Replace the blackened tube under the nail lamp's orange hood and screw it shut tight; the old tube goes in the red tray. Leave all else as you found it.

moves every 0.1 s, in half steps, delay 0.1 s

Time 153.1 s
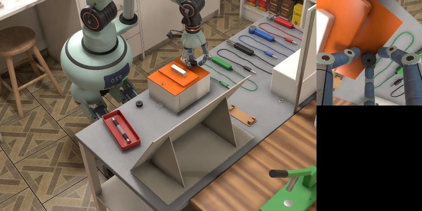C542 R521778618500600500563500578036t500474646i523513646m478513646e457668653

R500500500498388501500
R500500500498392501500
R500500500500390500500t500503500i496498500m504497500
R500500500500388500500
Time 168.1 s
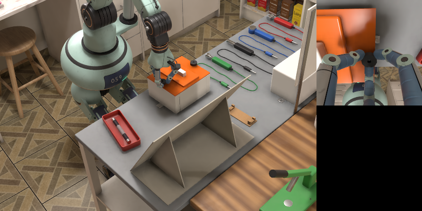C542 R491778589500600500400500491021t500482646i516508646m483509646e449667649

R500504500502614499500t500504499i495498498m505497498
R498504501500606500500t500499500i501500500m499500500
R498504501500566500500t500496500i503501500m498501500
R500502500500514500500t500495500i504503500m496502500
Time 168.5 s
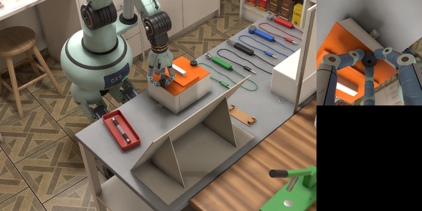C542 R490778589500600500423500564024t500481646i518508646m482510646e449667649

R500502500501456502500t500493500i505505500m494503500
R501500502501412502500
R501500502500394500500t500497500m498501500
R500500500498390501500
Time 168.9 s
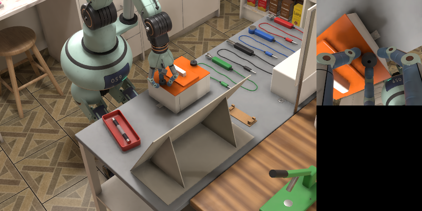C542 R491778590500600501402500518037t500473646i523513646m477513646e449667648

R500500500498388501500
R500498500500390500500
R500498500500390500500m500500501
R500500500500388500500
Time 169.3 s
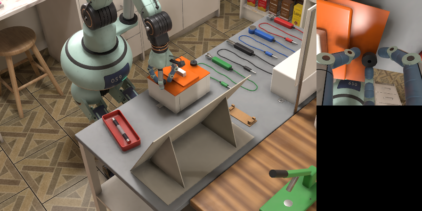C542 R490778590500600500421500439037t500473646i523513646m477513646e449667649

R500500500501390502500
R500500500499388503500
R500500500498390501500
R500500500500390500500
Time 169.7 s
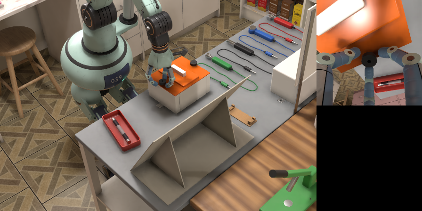C542 R491778590500600500481500402037t500473646i523513646m477513647e449667649

R500500500501390502500
R500500500501390502500
R500500500500390500500
R500498500500388500500
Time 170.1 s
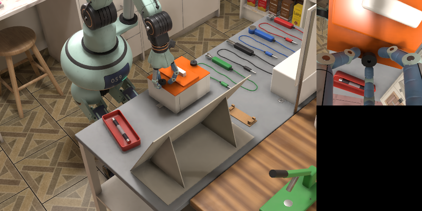C542 R491778590500600500568500427037t500473646i523513646m477513647e449667649

R500498500498390501500
R500500500498390501500
R501500502501390502500
R500500500501390502500
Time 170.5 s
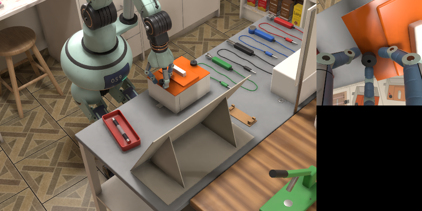C542 R491778590500600500600500502037t500473646i523513646m477513647e449667649

R500500500498390501500
R500500500498390501500
R500498500500390500500
R500500500500388500500
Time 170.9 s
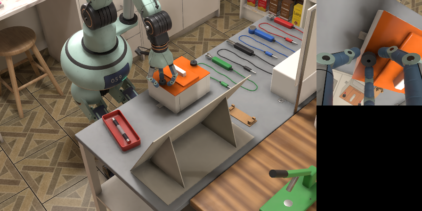C542 R491778590500600500567500575037t500473646i523513646m477513647e448667649

R500500500498388501500
R501500502499390503500t500504500i497498500m505497500
R501498502499390503500
R500500500500398500500t500504500i497498500
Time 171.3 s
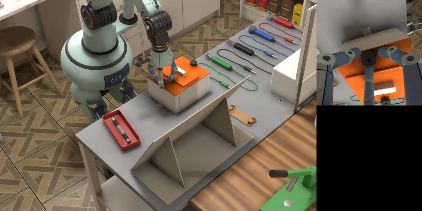C542 R491778590500600500500500600034t500475646i522513646m479512647e449667649

R500500500500436500500t500504500i497498500m504498499
R500500500500476500500t500504500i497498500
R500500500t500504500i497498500m502499500
Rt500502499i498499499m503499499
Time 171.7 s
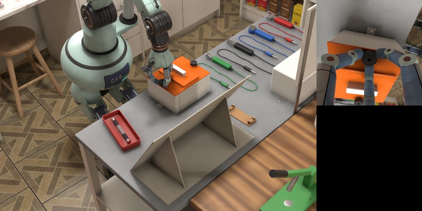C542 R491778590500600500461500592025t500479647i519511646m483510646e449667649

R500500500500508500500t500508496i490495495m510494495
R500500500500546500500t500514493i483491491m517490490
R500500500500588500500t500516493i481489490m519489489
R498500501500608500500t500515493i482490490
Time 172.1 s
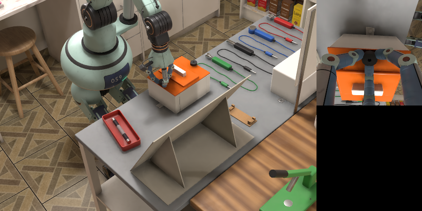C542 R491778590500600500484500599021t500481646i517510645m485508645e449667649

R498498501502612499500
R498498501501612497500
R499500503500610500500
R499500503500612500500
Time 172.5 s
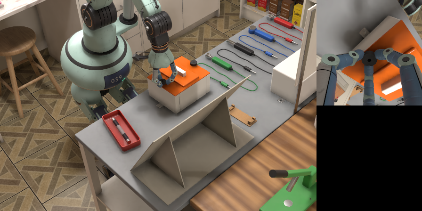C542 R491778590500600500562500578021t500481646i516510645m485508646e449667649

R499498503502612499500
R499498503502612499500
R499500503502612499500
R500500504499612498500i484489490m519491489
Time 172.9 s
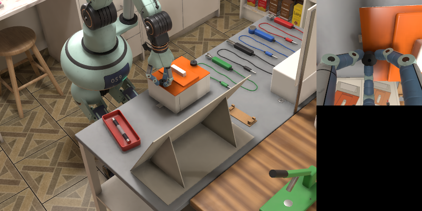C542 R491778589500600500600500496021t500481646i516510645m484508646e449667649

R500498504499612498500
R502498503502610499500
R502500503502612499500
R502500503501610497500
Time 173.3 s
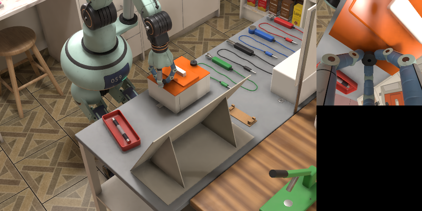C542 R490778590500600500564500423021t500481646i516510645m484508646e449667649

R502498503499612498500
R504498502500610500500
R504500502502610499500
R504500502501610497500
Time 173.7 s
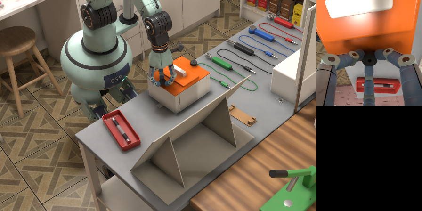C542 R490778590499600500496500400021t500482646i516510645m485508646e449667649

R503498501499610498500
R503498501499612498500
R503498501499612498500
R503498501499610498500
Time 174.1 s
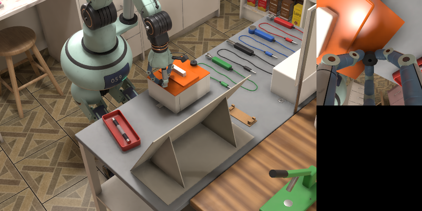C542 R490778590500600500424500435021t500482646i517510645m485509646e449667649

R502500499500612500500
R502498499502612499500
R502498499499612498500t500510495i487491493m514493492
R502500499499610498500t500503499i495497498m505497498
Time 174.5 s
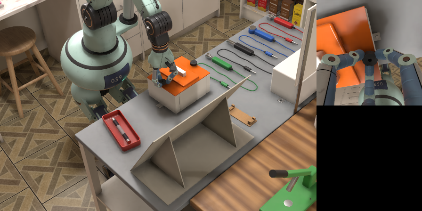C542 R491778590500600500403500524021t500482646i517510645m485509646e449667649

R500498500500604500500t500499500i501501500m499500500
R499498498500564500500t500497500i502502500m497501500
R500500500500512500500t500496500i504503500m496502500
R500500500500454500500
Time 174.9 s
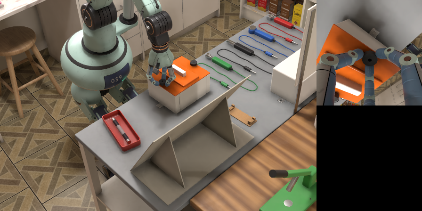C542 R491778590500600500424500565027t500478646i520511646m483510646e449667649

R500500500500412500500t500497500i501501500m496502500
R500500500500392500500t500498500i501500500m496502500
R498500501498388501500t500498500i501500500
R498500501498390501500i501501501m498501501
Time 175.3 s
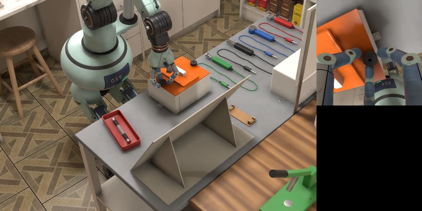C542 R491778590500600500400500497034t500475646i522512646m479513646e448667649

R500500500501390502500
R502500499501388502500t500499500
R500500500500388500500
R500500500500390500500
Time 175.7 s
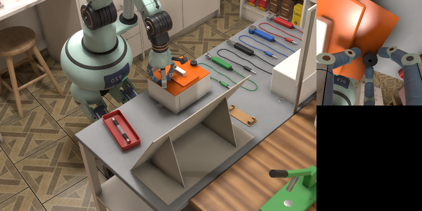C542 R491778590500600500435500424037t500474646i523513647m478513647e449667649

R500500500498390501500
R500500500498390501500
R500500500501390502500
R500500500501390502500
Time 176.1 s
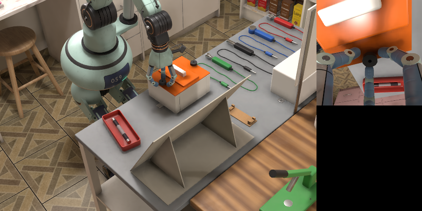C542 R491778590500600500502500400037t500474646i523513647m478513647e448667649

R500500500500390500500
R500500500500388500500
R500500500498392501500
R500500500498390501500
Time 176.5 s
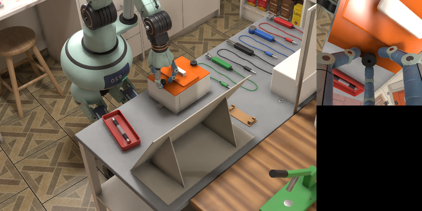C542 R491778590500600500581500442037t500474646i523513647m478513647e448667649

R500500500499388503500
R500500500501390502500
R500500500501390502500
R500500500500388500500
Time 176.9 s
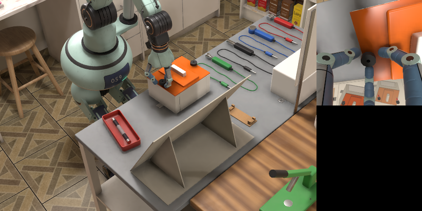C542 R491778590500600500598500522037t500474646i523513647m478513647e449667649

R500500500500390500500
R500500500498388501500
R500500500498390501500
R500500500498390501500
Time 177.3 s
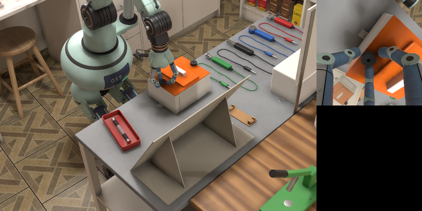C542 R491778590500600500558500581037t500474646i523513647m478513647e449667649

R500500500500392500500t500504501i495497500m505497500
R500500500501388502500
R500500500498396501500t500505500i495497500m505497500
R500500500500436500500m502499500
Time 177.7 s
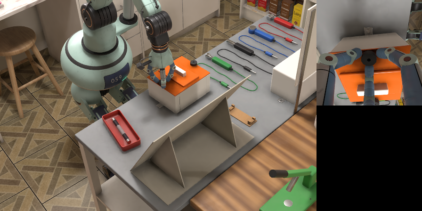C542 R491778590500600500480500598029t500477647i519511647m481511647e449667649

R500500500500478500500t500506498i494496497m506496497
R500500500t500511496i487492494m513493494
Rt500509496i488493494m511493494
R500498500500508500500t500511495i486491493m513492493
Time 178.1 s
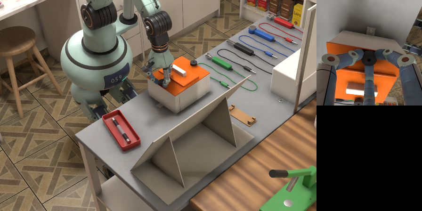C542 R491778590500600500462500592022t500480646i516510646m485509646e449667649

R500498500500546500500
R500498500500588500500i487492493
R500498500500608500500t500512495i486491492m513492493
R500498500500610500500t500513494i484490491m515491492
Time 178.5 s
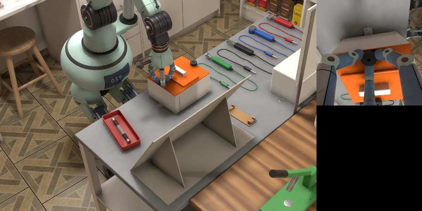C542 R491778590500600500516500599021t500480646i516510646m485509646e449667649

R500498500499610498500t500515493i482489490m517489490
R498500501501610497500t500516492i482489489m517489489
R498498501502612499500
R498498501502612499500
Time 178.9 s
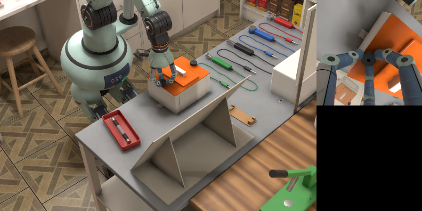C542 R491778590500600500583500555021t500481646i515510646m485509646e449667649

R499498503500612500500
R499498503500610500500
R499498503502610499500
R499498503501612497500
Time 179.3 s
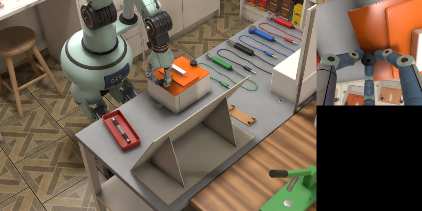C542 R491778590500600500599500485021t500481646i514510646m484509646e449667649

R499498503499610498500
R499498503502612499500i484487490m518489489
R500498504502612499500
R500498504500612500500
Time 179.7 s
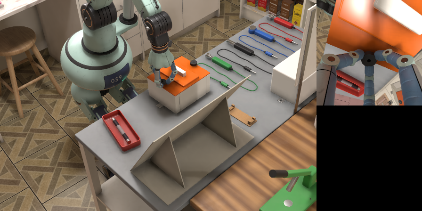C542 R490778590500600500547500412021t500481646i515510646m484509646e449667649

R500498504500612500500
R502498503501612497500
R502498503501612497500
R502498503499612498500
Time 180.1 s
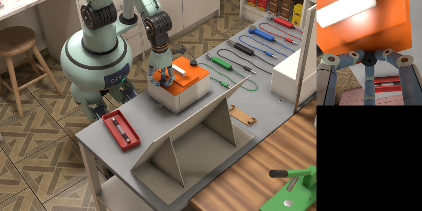C542 R490778590500600500476500403021t500482646i515511646m485510646e449667649

R502498503500612500500t500514493i483486488m518487489
R502498503502612499500
R503498501501614497500
R503498501499612498500
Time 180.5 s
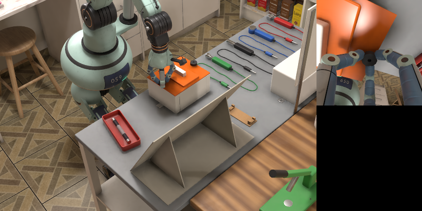C542 R490778590500600500407500463021t500482646i515510646m485510646e449667649

R504498502500612500500
R503498501502610499500t500511495i486490492m513490492
R503498501499612498500t500504499i495496498m504496498
R503498501499602498500t500499500i500501500m499500500
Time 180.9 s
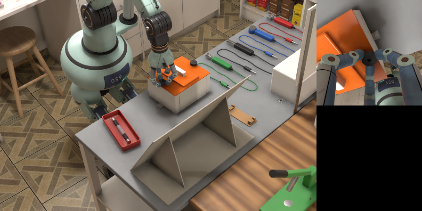C542 R490778590500600501406500534021t500481646i516510646m485510646e449667649

R503498501500562500500t500497500i502502500m497502500
R502500499500512500500t500495499i503503499m495502500
R500500500500456500500t500494500i505503499m493503500
R498500501500412500500i505502500m494502501
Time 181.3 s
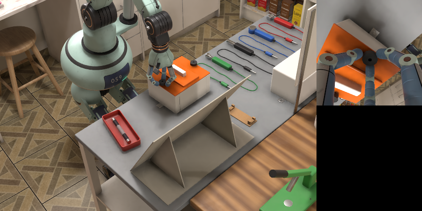C542 R491778590500600500421500561029t500477646i519512646m482512646e449667649

R500500500500394500500t500498501i503501501
R500500500500388500500
R500500500498390501500
R500500500498388501500
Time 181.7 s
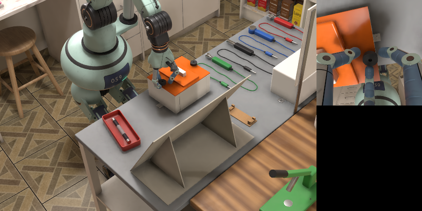C542 R491778590500600500403500476037t500474647i523514647m477514647e449667649

R500500500501390502500
R500500500501388502500
R500500500500388500500
R500500500500388500500
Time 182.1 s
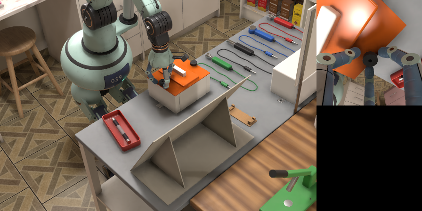C542 R491778590500600500443500418037t500474647i523514647m477514647e449667649

R500500500498390501500
R500500500498392501500
R500500500501390502500
R500500500501390502500
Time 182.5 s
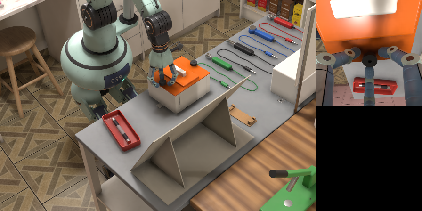C542 R491778590500600500532500405037t500474647i523514647m477514647e449667649

R500500500500390500500
R500500500500390500500
R500500500498390501500
R500500500498388501500
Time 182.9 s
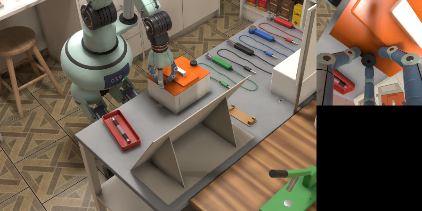C542 R491778590500600500587500451037t500474647i523514647m477514647e449667649

R500500500499390503500
R500500500499388503500
R500500500500390500500
R500500500500390500500
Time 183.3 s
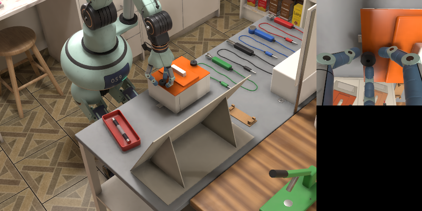C542 R491778590500600500591500541037t500474647i523514647m477514647e449667649

R500500500499390503500
R500500500499388503500
R500500500500390500500
R500500500500390500500t500505500i495497500m505497500
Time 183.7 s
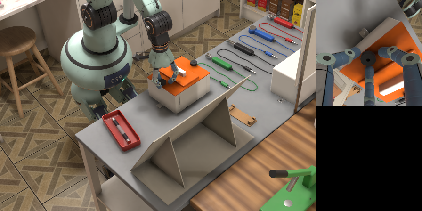C542 R491778590500600500531500595037t500474647i523514647m477514647e449667649

R500500500500390500500
R500500500498396501500t500506500i495497500m505497500
R500500500498436501500t500501499i498499499m501499499
R500498500500478500500t500505498i493496497m506496497
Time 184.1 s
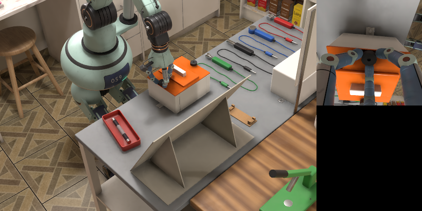C542 R491778590500600500466500594027t500479647i518511647m482511647e449667649

Rt500511495i487492493m513492493
Rt500510496i489492494m511494495
Rt500508497i491493496m507496497
Rt500509496i490492494m508495496
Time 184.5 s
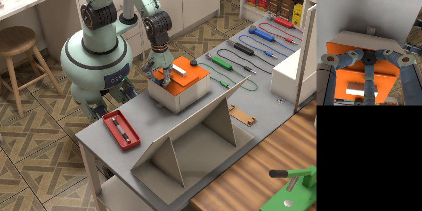C542 R491778590500600500462500593022t500480646i516511646m485509645e449667649

Rt500511495i488490493m510493494
hold
hold
R503496501500546500500m510493495
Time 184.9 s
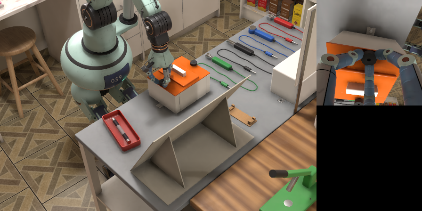C542 R491778590500600500462500593022t500480646i516510646m486509645e449667649

R503496501500592500500
R500498500500608500500t500512495i486491493
R500498500502612499500t500514494i483491491m511491493
R498498501502612499500t500515493i482490490m513489492
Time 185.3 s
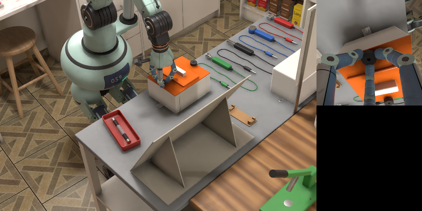C542 R491778590500600500525500597021t500480646i517509646m487509645e449667649

R498498501500612500500t500516492i481489489m514489491
R498498501500610500500
R499498503501614497500i483489490
R499498503502610499500
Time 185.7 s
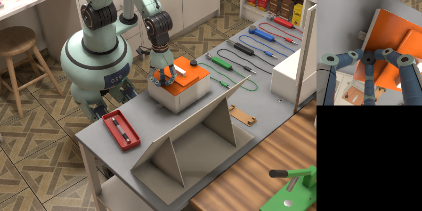C542 R491778590500600500589500546021t500480646i516509646m486509645e449667649

R499498503502612499500
R499498503500612500500
R499498506500610500500m515488490
R499498506502612499500
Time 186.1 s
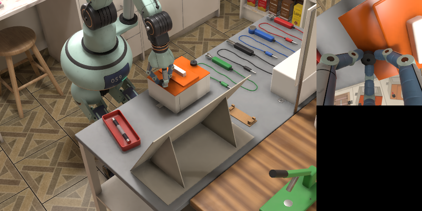C542 R491778590500600500589500455021t500480646i515510646m485509645e449667649

R500498504501610497500
R500498504502612499500
R500498504502610499500
R501498506502612499500t500515493i485487490m517487489
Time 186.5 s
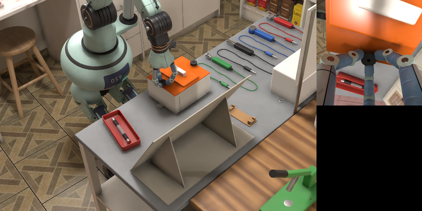C542 R491778589500600500537500407021t500481646i515510646m485509645e449667649

R501498506499610498500
R503498505499610498500
R503498505502612499500
R502498503502612499500
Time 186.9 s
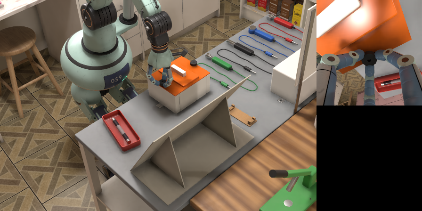C542 R490778590500600500456500410021t500482645i516511646m485510645e449667649

R504498502499610498500t500513494i484485489m516486489
R504498502499612498500
R504498502501612497500
R504498502501612497500
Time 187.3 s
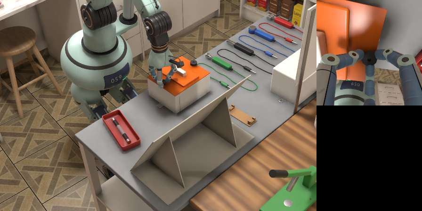C542 R490778590500600500404500473021t500481646i516510646m486510645e449667649

R504498502500610500500t500511495i487490492m511490492
R506498501500610500500t500504498i495497498m504496498
R504498500499602498500t500499500i500501500m498501500
R503498501499564498500t500497500i502502500m496501501
